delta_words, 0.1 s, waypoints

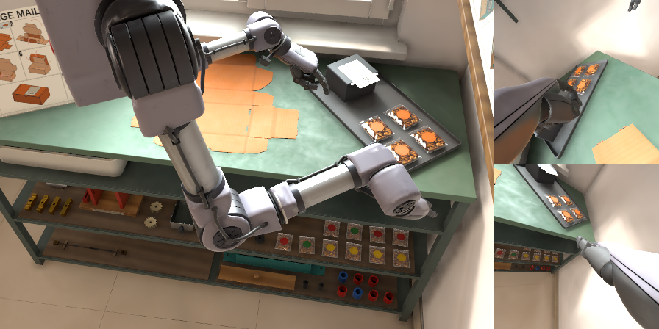R 298 930 615, -8 99 -13, 67 15 73, 28, tips 55 104 75, 30 140 101, 5 153 102, -20 144 98, -44 120 88. L 146 942 1092, 10 99 -3, -99 10 14, 0, tips 32 -78 95, 26 -110 121, 5 -40 64, -11 -37 59, -27 -37 55. Base. Camera 1866, -1 76 65, 100 2 0

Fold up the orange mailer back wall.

R left 52 down 3 near 55 tipnear 4 ccw 17 tipleft 4 open 1t500500500i500503496m500500500r500500500l499502497 L left 28 down 10 near 53 cw 17 tipright 4t500500500i500500500m500500500r500500500l500501501 B500500500
